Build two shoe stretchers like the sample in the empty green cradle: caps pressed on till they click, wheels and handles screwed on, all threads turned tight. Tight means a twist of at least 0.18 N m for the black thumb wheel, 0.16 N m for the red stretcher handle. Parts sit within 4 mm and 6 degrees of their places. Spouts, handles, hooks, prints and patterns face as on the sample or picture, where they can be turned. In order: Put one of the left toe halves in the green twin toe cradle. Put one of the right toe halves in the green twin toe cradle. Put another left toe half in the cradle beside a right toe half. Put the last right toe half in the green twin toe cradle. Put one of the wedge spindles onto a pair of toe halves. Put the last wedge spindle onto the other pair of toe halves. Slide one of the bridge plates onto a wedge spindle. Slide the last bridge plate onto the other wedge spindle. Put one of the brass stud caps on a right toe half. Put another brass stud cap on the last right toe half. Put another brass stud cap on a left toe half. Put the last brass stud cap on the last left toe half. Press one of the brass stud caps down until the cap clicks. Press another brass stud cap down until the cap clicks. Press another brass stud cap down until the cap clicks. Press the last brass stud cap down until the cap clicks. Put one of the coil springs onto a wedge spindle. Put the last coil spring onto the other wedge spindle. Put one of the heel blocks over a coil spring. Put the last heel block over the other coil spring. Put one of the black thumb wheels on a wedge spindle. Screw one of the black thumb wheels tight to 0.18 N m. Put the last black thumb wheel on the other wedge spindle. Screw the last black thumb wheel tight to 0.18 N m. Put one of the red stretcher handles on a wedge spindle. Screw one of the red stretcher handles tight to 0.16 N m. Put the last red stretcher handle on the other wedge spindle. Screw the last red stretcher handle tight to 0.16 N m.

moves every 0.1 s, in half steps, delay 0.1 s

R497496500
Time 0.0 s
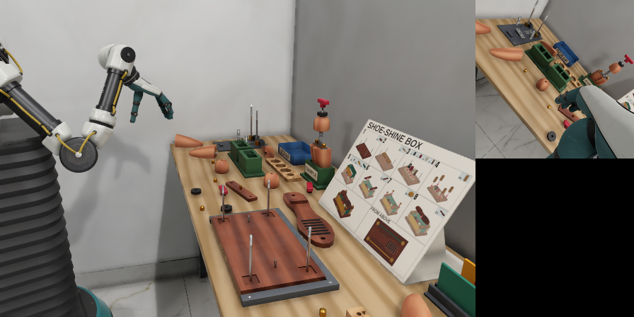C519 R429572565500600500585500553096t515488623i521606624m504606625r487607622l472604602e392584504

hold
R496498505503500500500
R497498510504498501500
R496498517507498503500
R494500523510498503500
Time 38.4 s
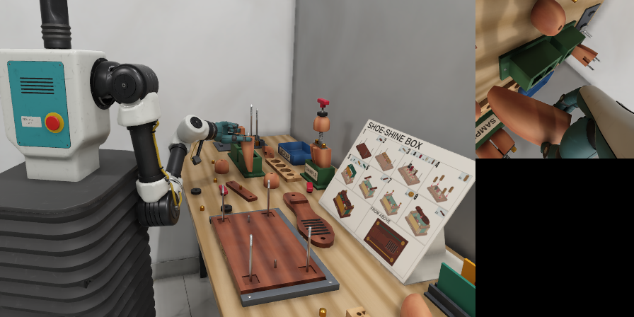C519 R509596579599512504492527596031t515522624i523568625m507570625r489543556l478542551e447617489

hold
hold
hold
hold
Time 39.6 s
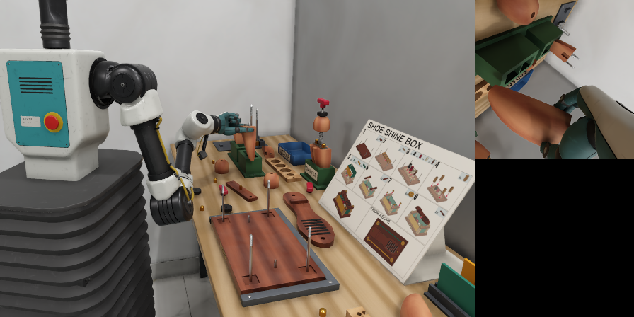C519 R511586589597509522477509597031t515522624i523568625m506570625r489543556l478542551e460614487

R504488547527480498500
R499500533518486499500
R498502519511492499500
R497500510
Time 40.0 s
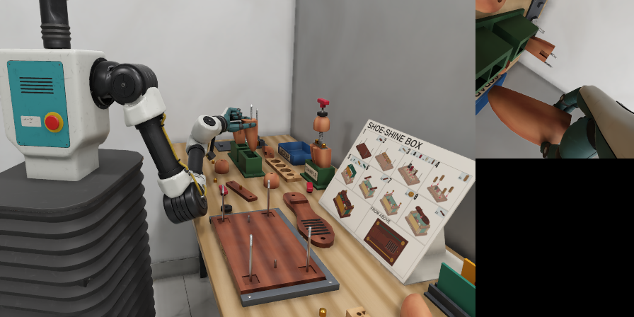C519 R512585597594504533467496594031t515522624i523568625m506570625r489543556l478542551e466612486

R498498503501498498500
hold
hold
hold
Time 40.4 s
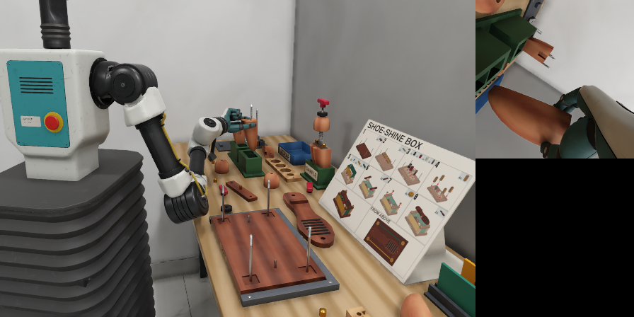C519 R512586597594503534466495594031t515522624i523568625m506570625r489543556l478542551e466612486

hold
hold
R497494498
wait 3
R497504500497500500500
R499512502494500501500
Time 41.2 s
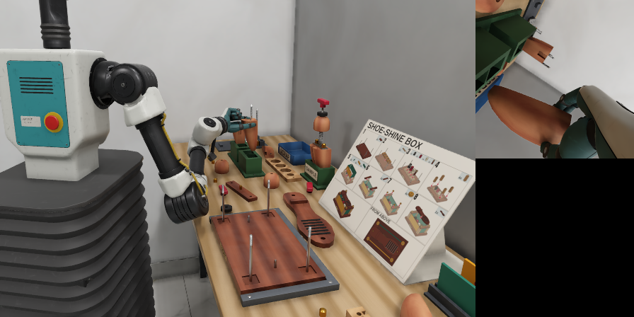C519 R512586597594503534466496594031t515522624i523568625m506570625r489543556l478542551e466612486

R499526504
R501538506497498500500
R501540506498498499500
R499534504
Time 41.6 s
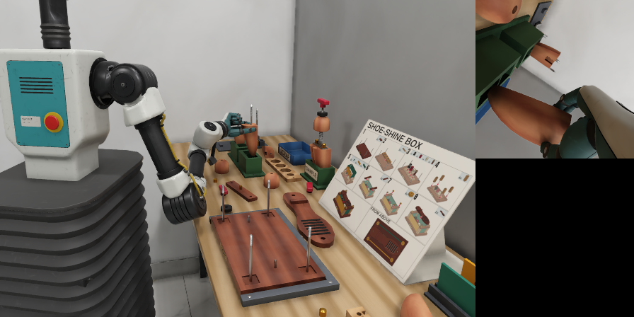C519 R512593598594505535465498594031t515522624i523568625m506570625r489543556l478542551e465612485

R498530503
R499526502
R500524500500500500500
R500524500
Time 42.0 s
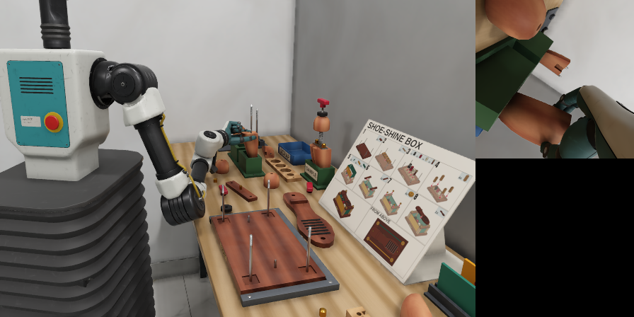C519 R512599599594504535465498594031t515522624i523568625m506570625r489543556l478542551e464612484

R499518502
R497514500
hold
R498500499
